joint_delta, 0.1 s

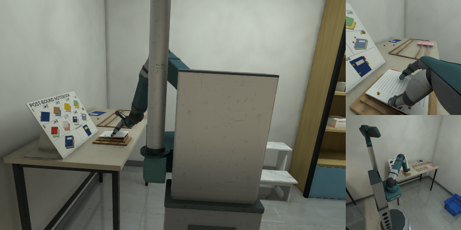R joints -42 52 102 -29 53, 532 474 55, 1 66 -75, 100 4 6, 66, tips 16 6 125, 21 69 124, 4 104 125. Torso joints 637. Base. Camera -630 121 477, 97 1 -25, 2 -100 6

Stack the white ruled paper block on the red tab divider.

R499506506474499484t500508500i500500500m500490501 B500500500
